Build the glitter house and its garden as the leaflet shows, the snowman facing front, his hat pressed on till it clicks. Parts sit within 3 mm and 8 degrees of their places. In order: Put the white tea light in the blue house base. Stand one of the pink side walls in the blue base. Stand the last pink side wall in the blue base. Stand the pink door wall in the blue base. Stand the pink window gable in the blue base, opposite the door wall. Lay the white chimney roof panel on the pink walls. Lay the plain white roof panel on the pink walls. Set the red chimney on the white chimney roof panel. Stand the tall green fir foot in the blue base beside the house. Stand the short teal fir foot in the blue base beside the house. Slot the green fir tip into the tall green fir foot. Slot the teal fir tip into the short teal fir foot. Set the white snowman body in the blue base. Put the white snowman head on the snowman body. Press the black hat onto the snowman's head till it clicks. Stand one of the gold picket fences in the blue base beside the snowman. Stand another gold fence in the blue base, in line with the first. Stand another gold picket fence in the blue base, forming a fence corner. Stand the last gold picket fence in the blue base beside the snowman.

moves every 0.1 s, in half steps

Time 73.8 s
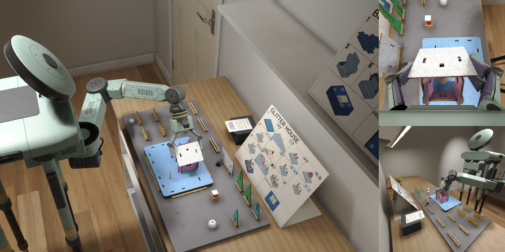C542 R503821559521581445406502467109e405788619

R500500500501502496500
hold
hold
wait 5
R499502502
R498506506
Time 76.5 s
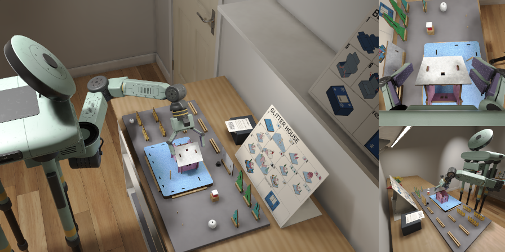C542 R504815556522581446406504467119e407785619

R528488500500474500500
R533498504498468499500
R535500505498464499500
R535500505500462500500
R534500507500464500500
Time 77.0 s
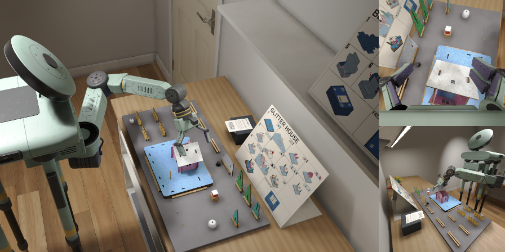C542 R513813556536581454420503441119e407778617

R534500507500464500500
R535498505500464500500e507450488
R535498505500464500500
R534500507500464500500
R534500507500464500500e517468489
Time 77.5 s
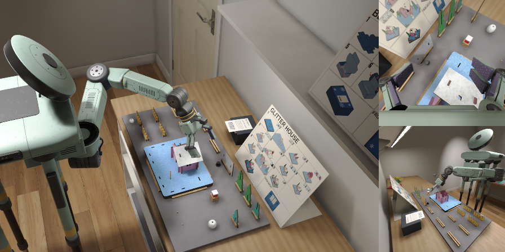C542 R522813558549581469444502417119e410765614

R534498507500464500500e524486494
R535498505498464499500e530494494
R534500507500464500500e532498495
R534500507500464500500e538502495
R534498507500464500500e541502494
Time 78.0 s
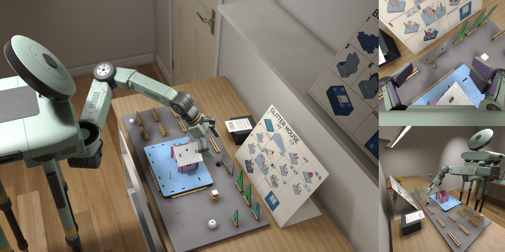C542 R532813560556582486475501403119e418764613

R534498507500464500500e545506494
R534500507500464500500e549506491
R535500505500462500500e548496486
R534500507500462500500e551500485
R534498507500464500500e553508486
